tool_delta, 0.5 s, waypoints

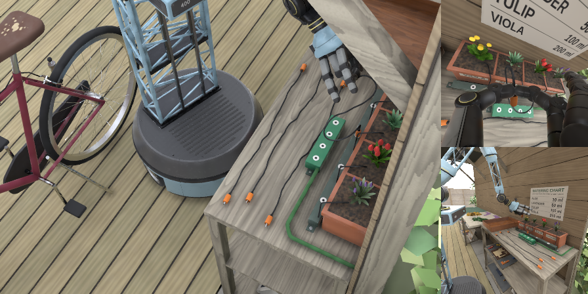R 293 1262 1055, 54 60 -59, -46 -37 -81, 0, tips 0 -11 158, 30 105 171, 0 9 160, -30 104 172. Camera 1506, -7 83 55, 100 8 0

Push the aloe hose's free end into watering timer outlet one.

R458465507474531539500t500516489i500496503m500476484r500496502
